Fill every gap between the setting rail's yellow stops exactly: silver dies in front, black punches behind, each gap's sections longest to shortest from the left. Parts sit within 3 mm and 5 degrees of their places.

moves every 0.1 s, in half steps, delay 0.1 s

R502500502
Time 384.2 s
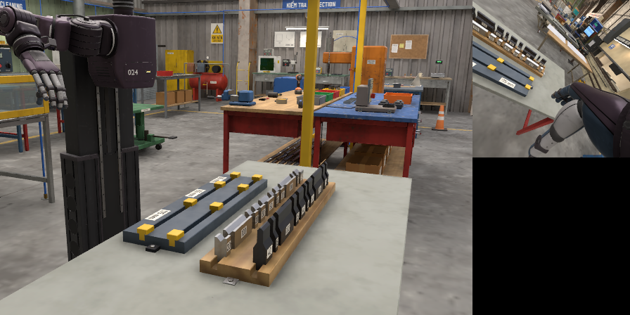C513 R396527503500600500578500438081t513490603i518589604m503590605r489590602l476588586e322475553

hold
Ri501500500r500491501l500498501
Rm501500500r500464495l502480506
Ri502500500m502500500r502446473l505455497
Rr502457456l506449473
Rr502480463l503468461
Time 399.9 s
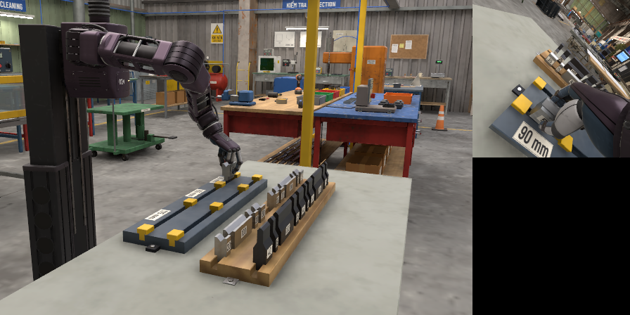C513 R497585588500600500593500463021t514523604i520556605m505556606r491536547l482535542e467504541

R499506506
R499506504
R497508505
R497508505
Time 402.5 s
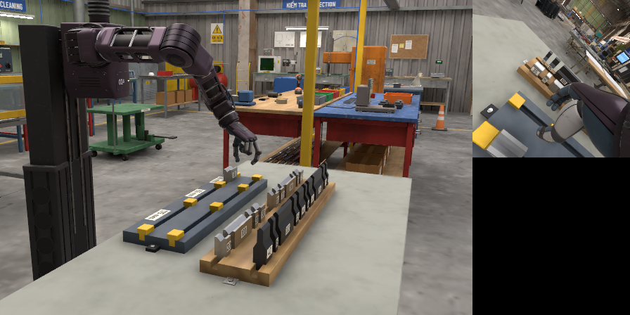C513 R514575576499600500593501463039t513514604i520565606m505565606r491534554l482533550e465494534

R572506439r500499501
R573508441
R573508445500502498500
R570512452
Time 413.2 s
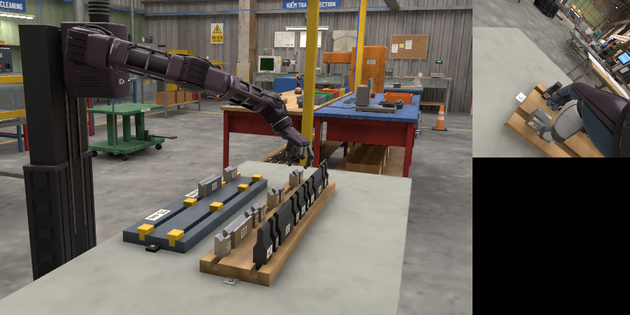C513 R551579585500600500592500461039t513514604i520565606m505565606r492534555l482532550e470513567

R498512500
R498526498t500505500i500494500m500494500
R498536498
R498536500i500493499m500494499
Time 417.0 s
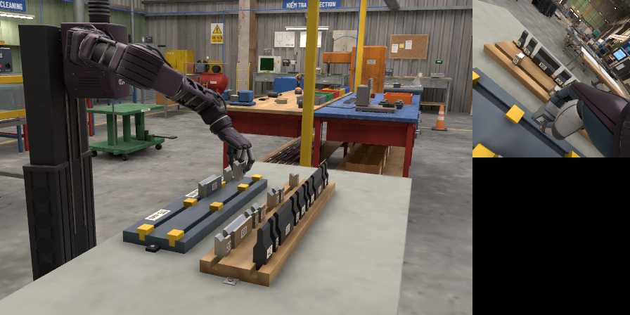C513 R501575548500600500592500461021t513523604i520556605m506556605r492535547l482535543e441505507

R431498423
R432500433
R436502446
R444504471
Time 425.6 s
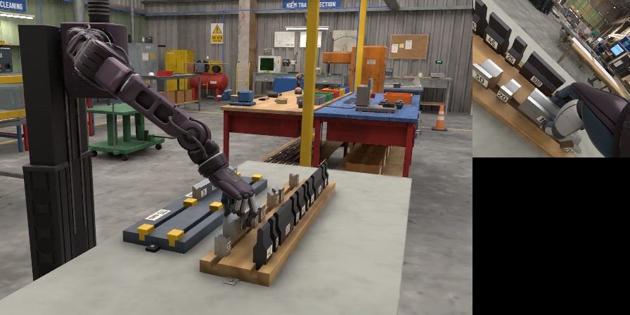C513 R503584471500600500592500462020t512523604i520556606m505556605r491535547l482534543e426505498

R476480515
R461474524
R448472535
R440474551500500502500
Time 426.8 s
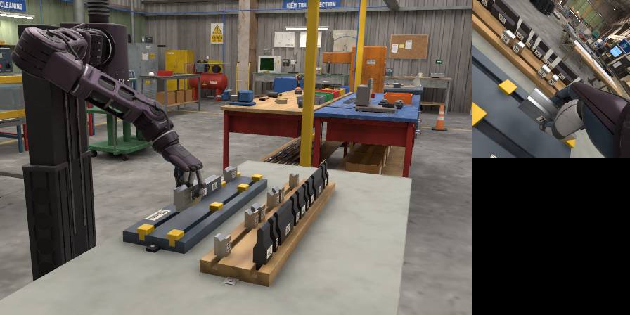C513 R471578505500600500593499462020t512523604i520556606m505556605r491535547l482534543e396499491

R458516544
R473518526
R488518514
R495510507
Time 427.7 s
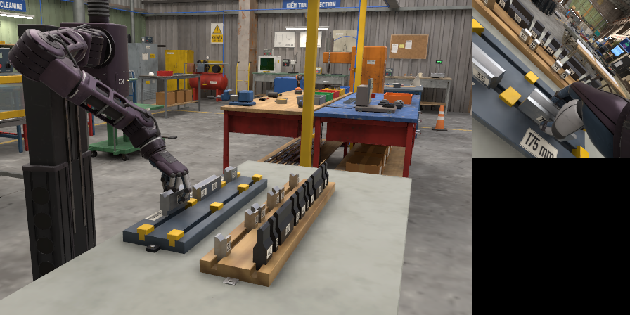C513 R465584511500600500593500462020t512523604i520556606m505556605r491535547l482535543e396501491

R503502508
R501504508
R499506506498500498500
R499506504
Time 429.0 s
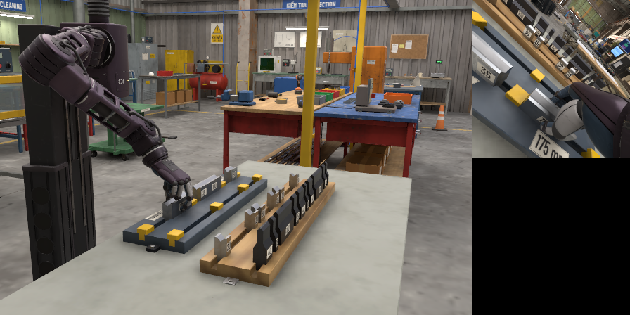C513 R466589513501600499593499462020t512523604i520556606m504556605r491536547l481535543e401503491

hold
R498500502t502519494i499489497m500490496
Rt500505499i500497499m500498499
R498498500t500499500i500502500m500502500
Rt500497500i500504500m500504500
R498498502t500493500i500506500m500506500r500500501l500500501
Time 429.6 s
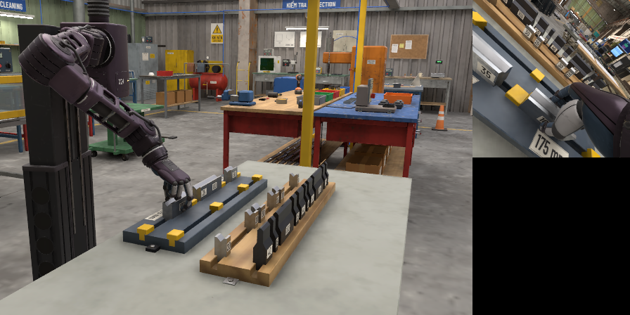C513 R466589513501600499593499462025t512521605i520558606m505558605r491536547l481535543e401503491

R498494502t500490500i500508500m500509500r500499504l500499503
R500480502t501494500i500505500m500505500r500499503l500499502
R500462502r500498505l501498504
R503448504m501499500r500500503l501499502
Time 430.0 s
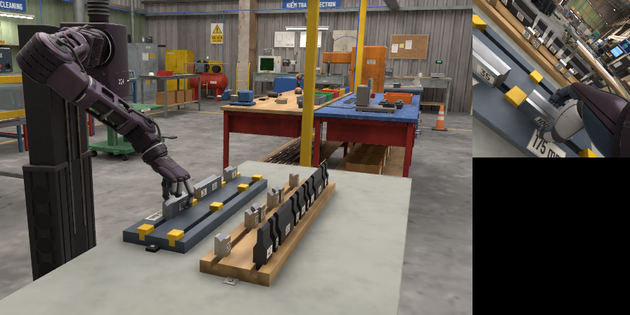C513 R466585512501600499593499462039t512513605i520565606m505565606r491535551l481534545e398501491

R511442509t500501500r500501503
R535452519r500500502l500500501
R559468530500500502500r500500502
R580486539l500500501e588498508
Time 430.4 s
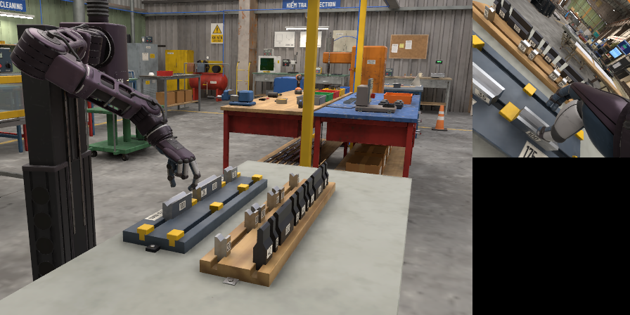C513 R473575516500600499593499462038t513514605i520565606m506565606r491535554l482533548e401500491

R593498546r500500501l500500501
R598500549r500499501l500500501
R596504549l500500501
R593502548
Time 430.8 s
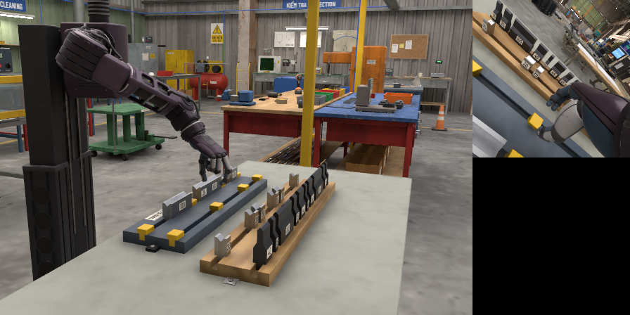C513 R493575525500600500593500462038t513514605i520565606m506565606r492534555l482533549e424501496

R593504548l501500501
R593504548e586508553
R595504545e583502557
R594506535500502498500
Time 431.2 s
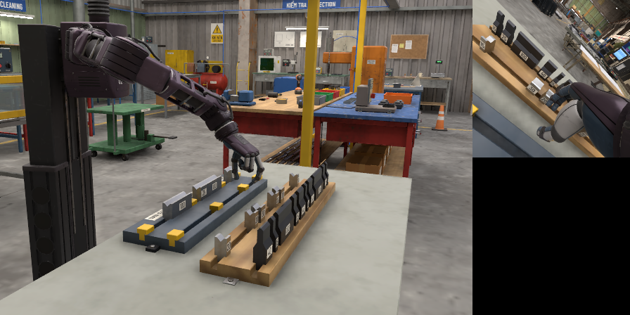C513 R514577535499600500593500462038t513514605i520565606m506565606r492534555l482533550e443502508

R590510524
R572510510
R546508500
R522504495
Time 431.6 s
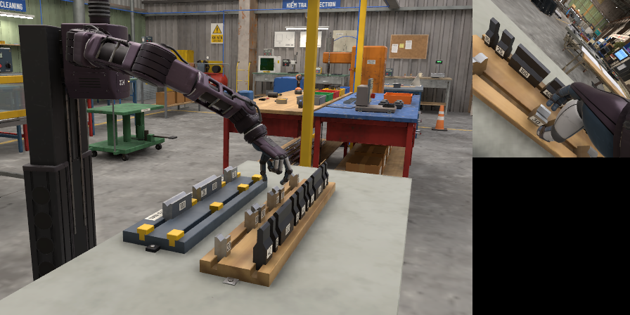C513 R530579538499600500592501461038t513514605i520565606m506565606r492534555l482533550e453506518

hold
hold
hold
R498512502500500500500
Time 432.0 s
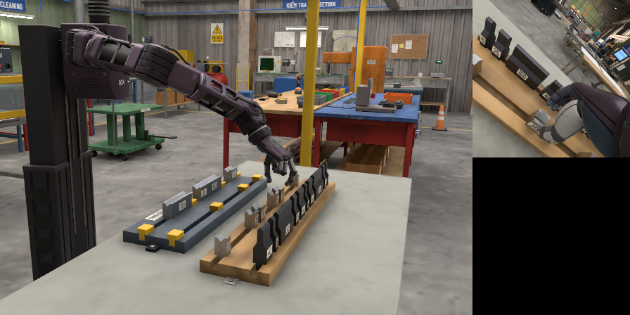C513 R530579537500600499592500461038t513514605i520565606m506565606r492534555l482533550e454506519

R498526500t500505500i500494500m500494500
R498534500
R496538503t500505500i500494500m500494500
R496528503t500504500i500493500m500494500
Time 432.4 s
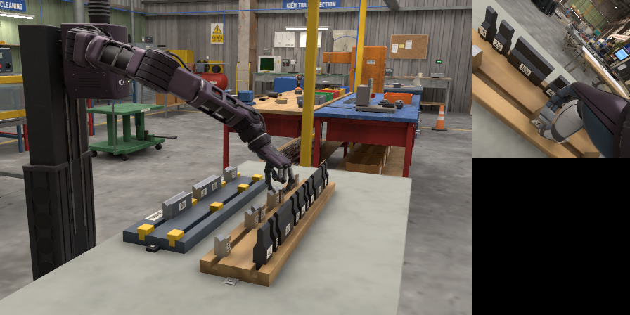C513 R530586537500600500592500462028t513518605i520559606m506559606r492534555l482533550e454511521

R498516500t500504500i500493500m500494500e503504508
R498506502t500504500i500499500m500500499
Rt500501500i500496499m500498499
Rt501509498i499493498m499494498r500500499
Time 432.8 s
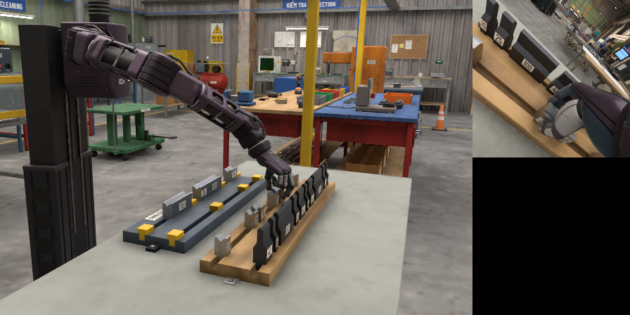C513 R531589537500600500592500461022t513522605i520556606m505556605r492534555l482533550e455511522

Rt501517495i498488497m499489497r500500497l500500498
Rt502522492i498485495m499487495
hold
R496498503r500500498l501500498
R496494503r500500498
R496490503m500489496r500500498l501500498
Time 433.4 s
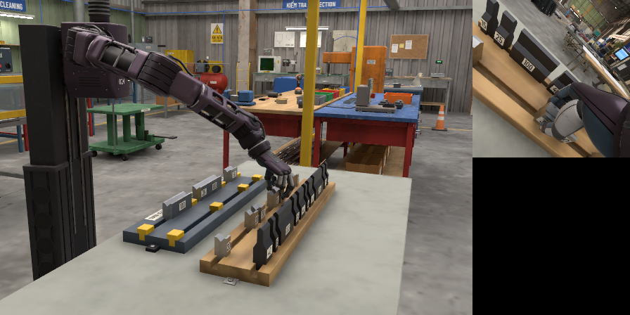C513 R531589537500600500592500461021t513522604i521555606m505555605r492534552l483533547e455511521

R496480503
R496470503r500500498l500500498
R497470505
R499474504
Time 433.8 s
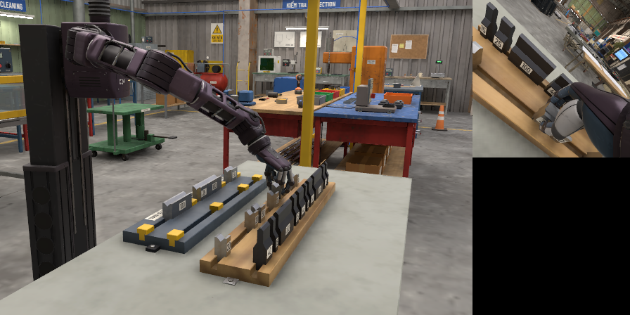C513 R530584537500600500592500461021t513522604i521555606m506555605r492533550l482533545e454509520

R500484502r500501498l500501499
hold
R498494500
R498494502
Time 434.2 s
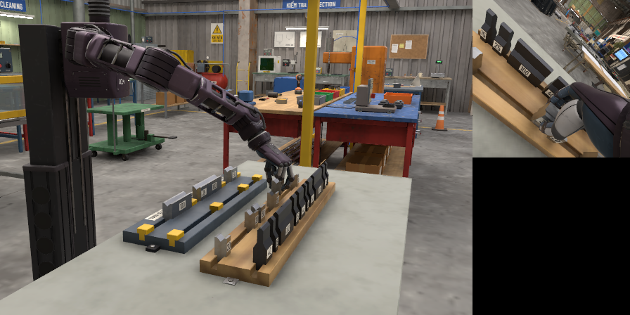C513 R530583537500600500592500461021t513522604i521555606m506555605r492534548l482534544e454508520

hold
hold
R481492509
R460486516
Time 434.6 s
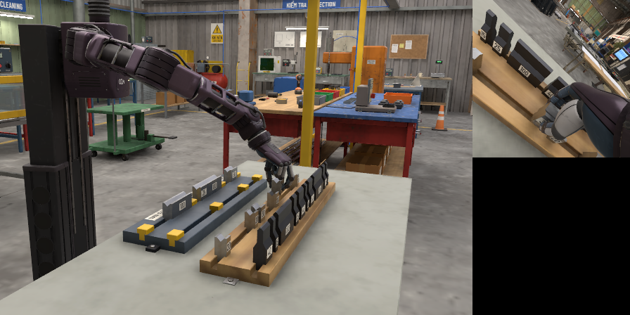C513 R529582538500600500592500461021t513522604i521555606m506555605r492534548l482534544e453507519

R437478515
R424478505e459484455
R416480477e444480445
R412486450e427480437
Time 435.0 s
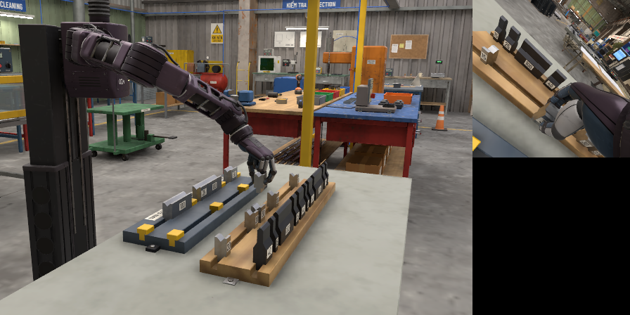C513 R514578537500600499592499461021t513522604i521555605m506555605r492534548l482534544e444504509

R417490429
R424494420
R431496413500502500500
R433496410
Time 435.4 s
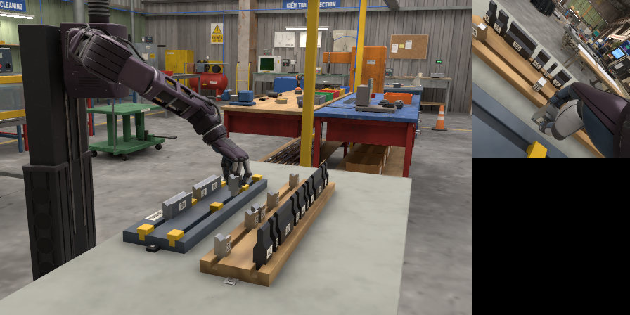C513 R498577520500600500592500461021t513522604i521554605m506555605r492534548l482534544e425502497

R435496412
R435498412
R434498414
R432498417
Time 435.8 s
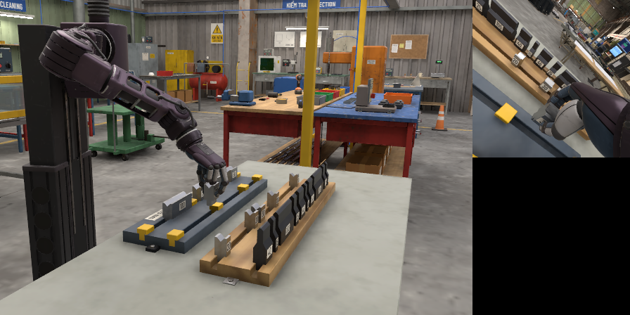C513 R484577501500600500592500461021t513522604i521554605m506555605r492534548l482534544e406500492

R429498427500502500500t503522493r500501499l500501499
R430498445
R436500475
R442504502
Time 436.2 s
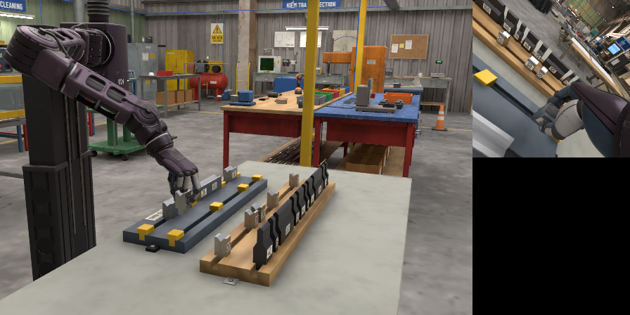C513 R469578489500600500592500460021t513522604i521554605m506555605r492535547l482535543e390498491

R447510528
R455514543498502500500
R470520534
R486522518
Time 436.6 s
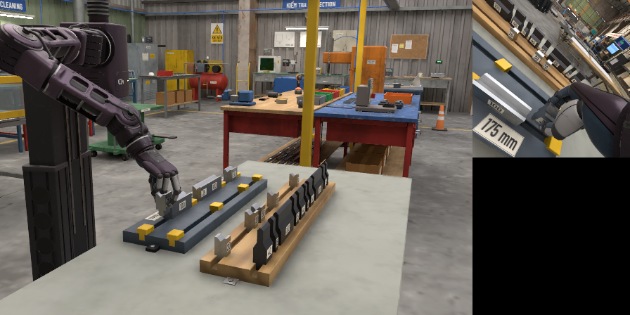C513 R460581495501600499591499459021t513521604i521554605m506555605r492535547l482535543e385498491

R495516507
hold
hold
R501496504
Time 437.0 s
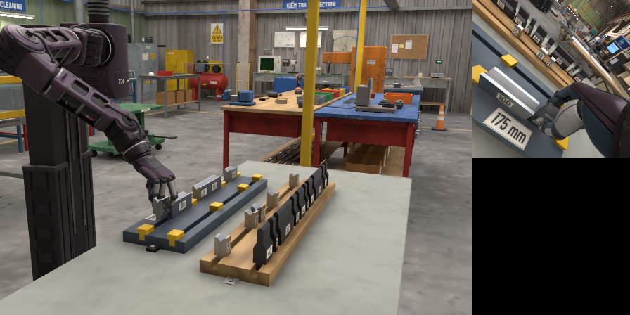C513 R459583495500600499591499459021t513521604i521554605m506555605r492535547l482535543e385498491

R501498504
R503502504500498502500
R503506504
R503508506
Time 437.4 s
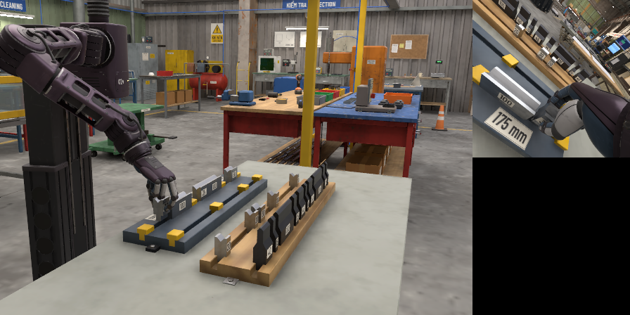C513 R459584496500600500592500460021t513521604i521554605m506555605r492535547l482535543e386498491

R503508506
R503508506
R501508506
R501508504
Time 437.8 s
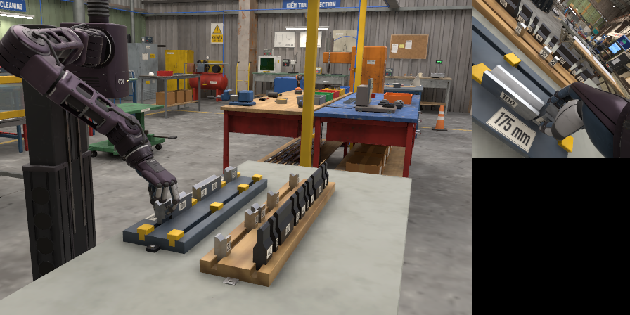C513 R460586497500600500592500460021t513521604i521554605m506555605r492535547l482535543e389499491

R501508504
R501508506
R501504508t504523492m499490496r499501500
R501502506
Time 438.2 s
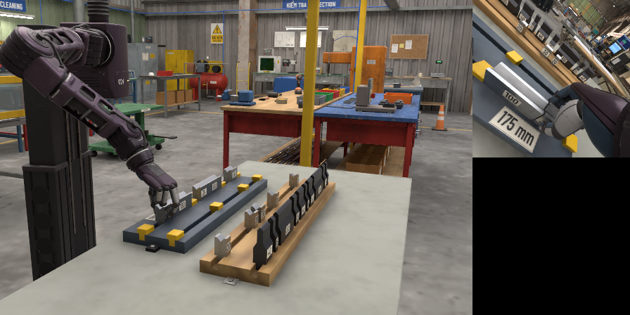C513 R460588497500600499592500460021t513521604i521554605m506555605r492535547l482535543e390500491

R501502504
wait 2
R500498502t503521493i498488496m499491496
Rt501510498i499495499m500496499
Rt500499500i500501500m500501500
Rt500497500i500503500m500503500
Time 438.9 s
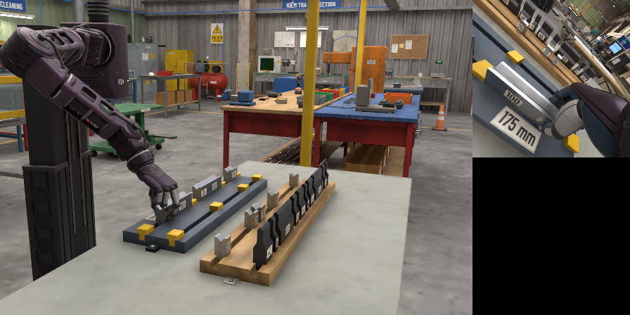C513 R460589497500600500592500460022t513521604i521555606m505555605r491536547l482535543e391500491

R500498500t500496500i500504500m500504500
R500494500t500492500i500510500m500509500r500499502l500499501
R500480502t500494500i500508500m500507500r500499503l500498504
R501466504t500497500i499505500r501497504l500499503
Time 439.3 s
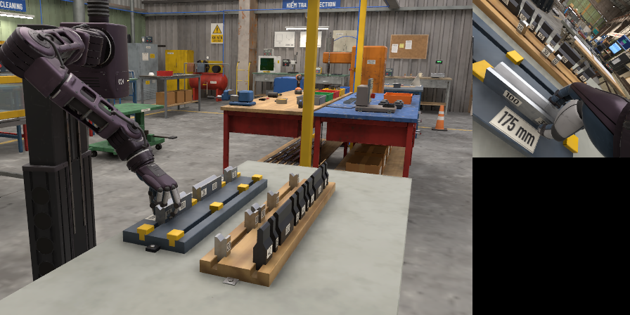C513 R460588497500600500592500460035t513515605i521562606m505562606r491535548l482535543e389499491

R503452504r500499505l501498503
R508444503500498500500t500501500l501499504
R533454506r500501503
R560470510r500500502
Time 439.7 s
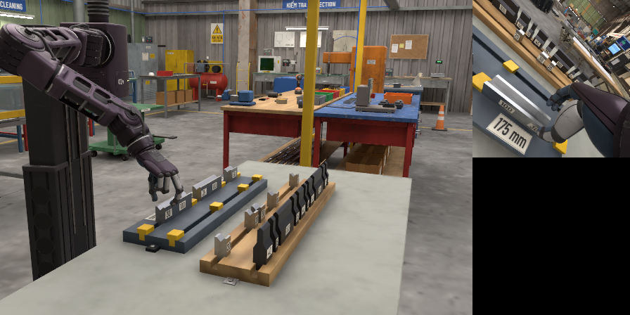C513 R461577497500600499592500461039t513514604i520565606m505565605r491534553l482532548e386498491

R585486513r500500502l500500501
R599496515
R601502516
R599504517500500500500e599506513
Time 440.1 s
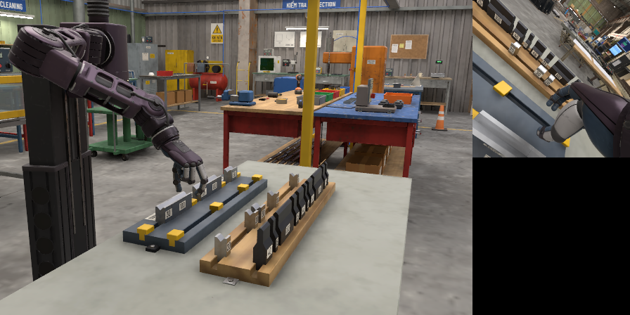C513 R480575500499600500592500461038t513514604i520565606m505565605r492534555l482533550e403500491

R601506514
R600506510
R596510507500498498500
R589510502
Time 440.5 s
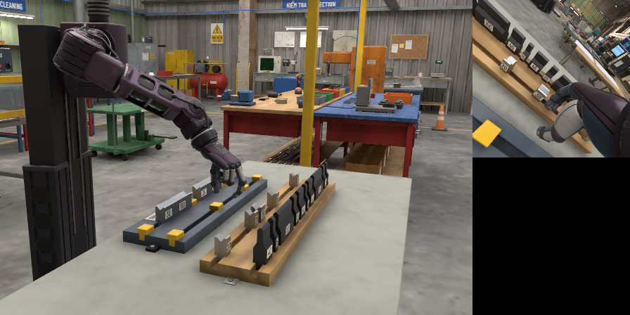C513 R502577502499600500592501461038t513514604i520565606m505565605r492534556l482533550e424502497

R568510495
R545510492
R520504495
R504500499
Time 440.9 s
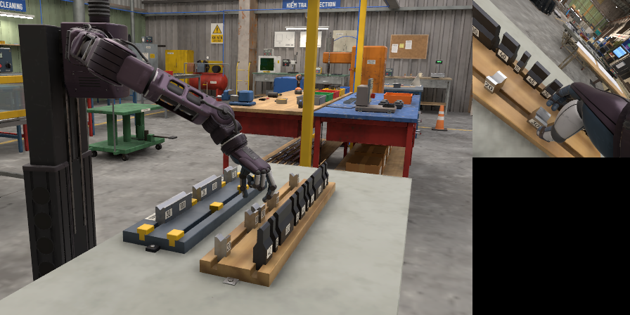C513 R515579501499600500592501462038t513514604i520565606m505565605r492534556l482533550e434504502

hold
hold
R498512502
R496526501t500505500i500494500m500495500
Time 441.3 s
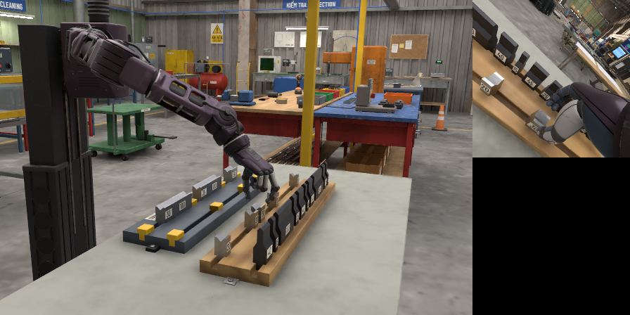C513 R515579500500600500592500462038t513514604i520565606m505565605r492534556l482533550e434505502

R496536501
R498538502t500505500i500493500m500495500e512516511
R498530502t500504500i500493500m500495500e509512509
R498516502t500504500i500493500m500495500e507508505
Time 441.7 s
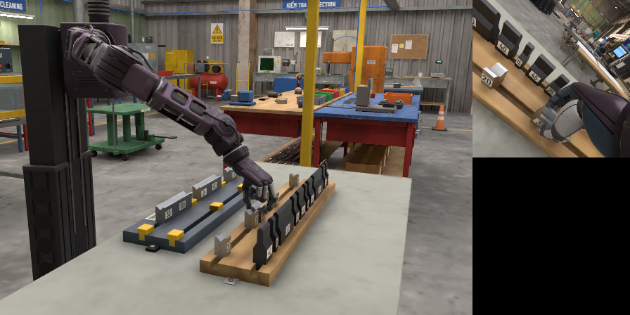C513 R515587500500600500593500462028t513519605i520558606m505559605r492534556l482533550e436508504

Rt500504500i500498499m500495500
Rt499500500i500496499m500499500
R496500503t500508498i499492498m500496498r500500499
Rt501517495i498488497m500492496r500500497l501500498
Rt502522492i498485495m499489495
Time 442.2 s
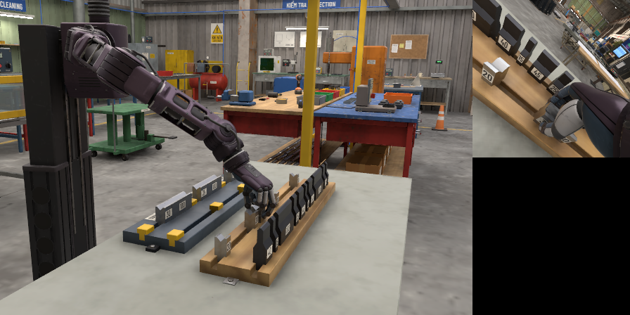C513 R515589500500600500592500462022t513522604i520556606m506556605r492534555l482532549e436509504

hold
Rt502521493m499489496r500500498l501500498
R496494503r500500498
R496490503r500500498l500500498
R498482502
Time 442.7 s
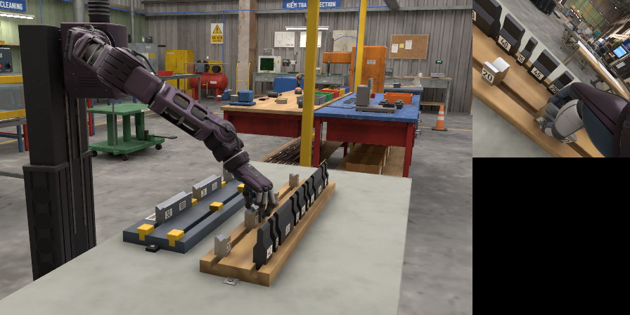C513 R515588500500600500592500462021t513522604i520555606m505556605r492534552l483533546e436508504

R496472503t502522493m500490496r500500498l500500498
R497468505
R499474504
R498484502r500501498l500501499
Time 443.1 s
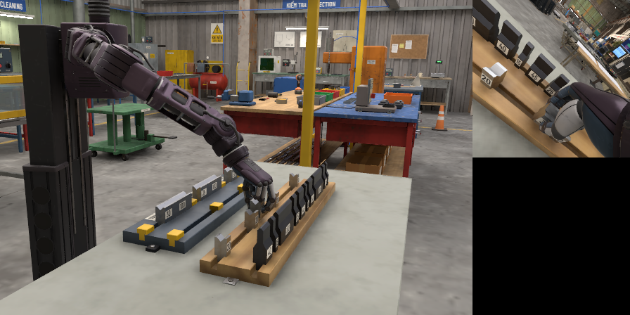C513 R515584500500600500592500462021t513522604i520555605m505555605r492533550l482533545e435506502

R498490500
hold
hold
R483486510
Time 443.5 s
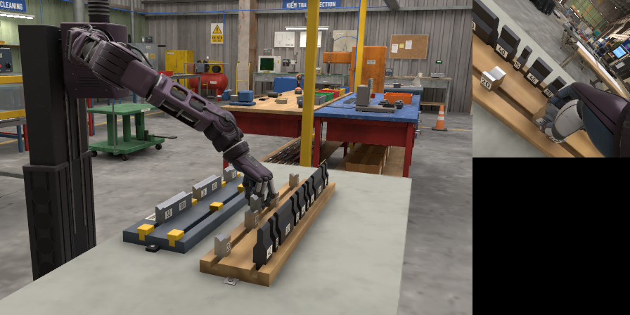C513 R515583500500600500592500462021t512522604i521555605m505555605r492534548l482534544e434505502

R466476517
R446464520500502500500
R429458514
R422460489t504523492i498487496r500501499l500501499
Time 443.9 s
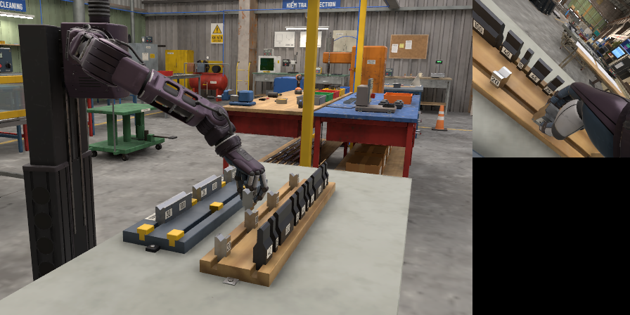C513 R507577503500600500592500461021t512522604i521555605m505555605r492534548l482534544e424502497

R424468460
R430482435
R436490420
R434498416
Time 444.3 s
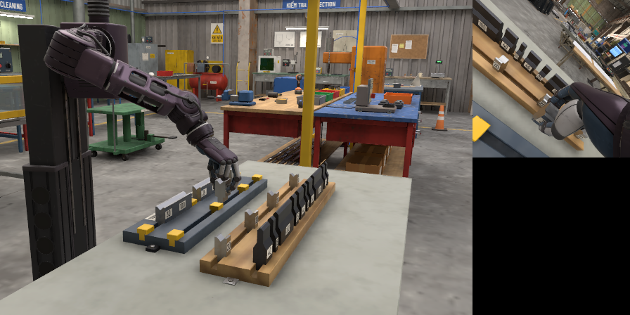C513 R491572493500600500592500461021t513522604i521555606m505555605r492535547l482535543e407499492

R429502425500502502500
R427506456
R423512486
R420518519
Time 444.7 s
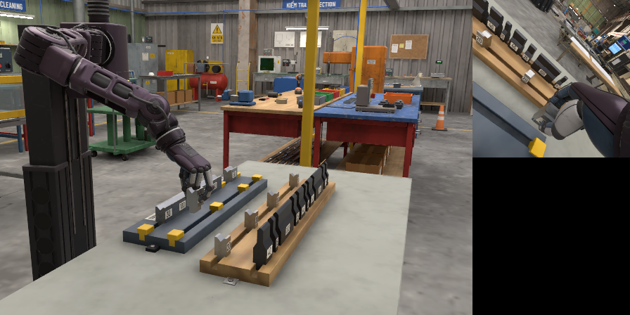C513 R474574479499600500592501460021t513522604i521555606m505555605r492535547l482535543e393498491

R419522542500502500500
R428524546
R443526538
R465528523
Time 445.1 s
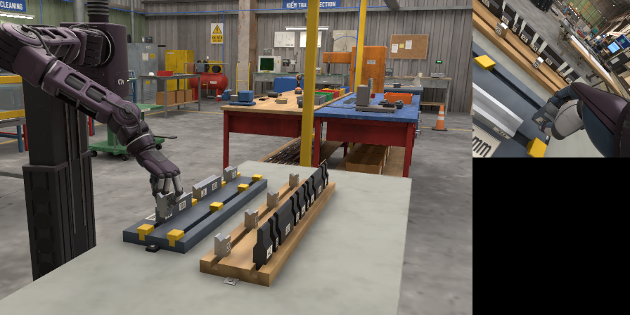C513 R460579487499600500591500460021t513522604i521555606m505555605r492535547l482535543e382497492

R484526512
R497514506e500508502
R501504504
hold
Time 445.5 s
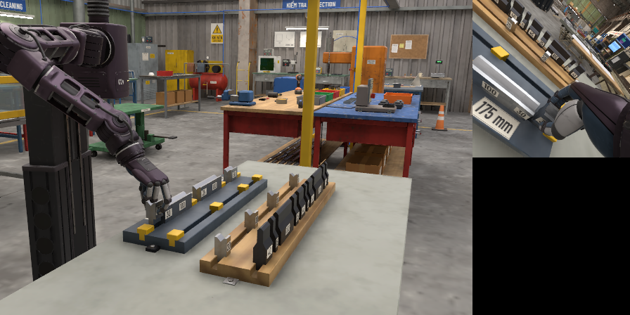C513 R456583489499600500591501460021t514522604i521555606m505555605r492535547l482535543e382498492

hold
R501500504500498500500
R501504504500496500500
R501508506500496500500
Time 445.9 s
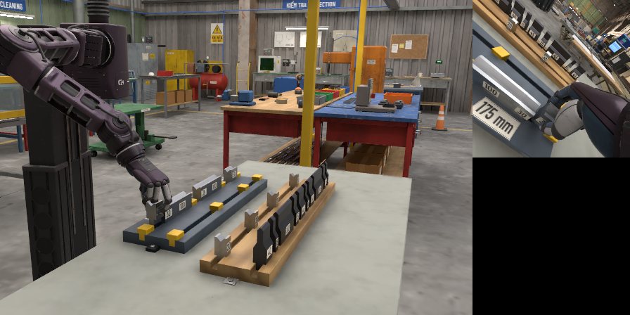C513 R456584489499600500592501461021t514522604i521555606m505555605r492535547l482535543e382498492

R501508506
R503508506
R503508504
R501508504
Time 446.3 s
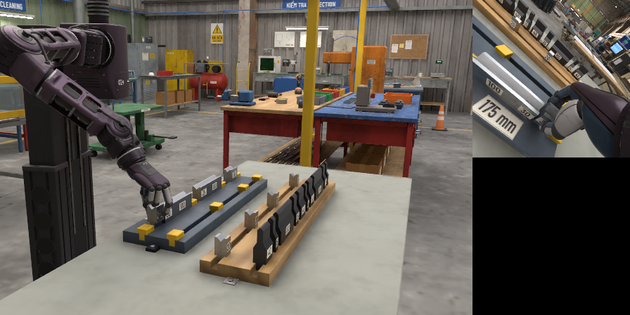C513 R457586490499600501592501462021t514522604i521555606m505555605r492535547l482535543e384499491

R501508506
R501508506
R501506506
R501502506
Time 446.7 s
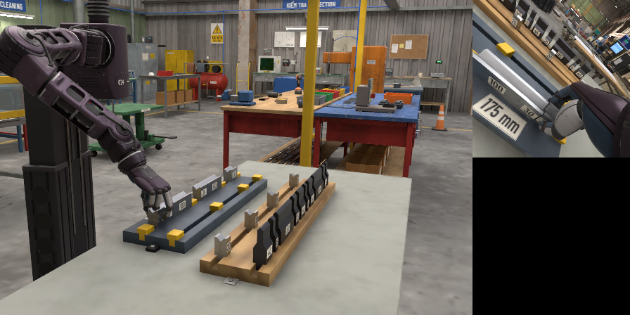C513 R457588490499600501592501462021t513522604i521555606m505555605r492535547l482535543e386499491

R501502504
hold
hold
R500500502t502517495i498489497m500493498r500501500
R500498500t501506499i499496499m500498499
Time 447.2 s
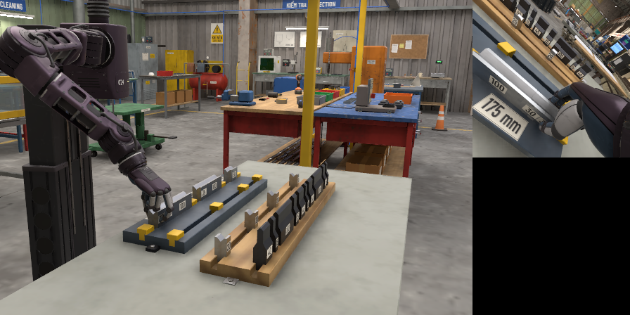C513 R457589490499600500592501462021t513522604i521555606m506555605r492535547l482535543e386499491

Rt500499500i500501500m500501500r500499500
Rt500497500i500503500m500503500r500499500
Rt500495500i500505500m500505500
R500496502t500492500i500510500m500509500r500500503l500500502
